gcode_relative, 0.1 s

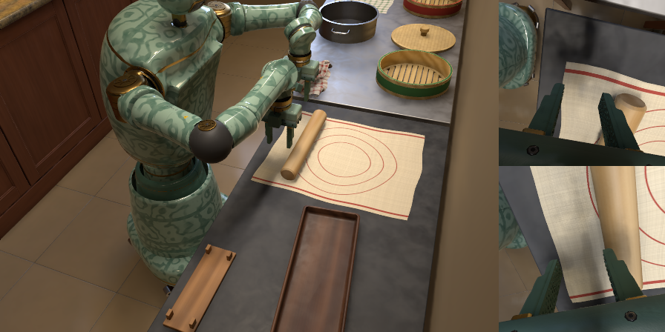R 464 -72 70, 0 0 -100, 100 -1 0, 48. L 441 161 72, 0 0 -100, 100 0 0, 40. Base. Camera 817 -1005 865, -33 67 -66, 92 40 -5

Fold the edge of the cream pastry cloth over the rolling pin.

T1 G91 G1 X-9.6 Y-12.4 Z-12.9 A0.0 B0.0 C0.0 S40.0
T2 G91 G1 X-2.5 Y-14.7 Z-11.5
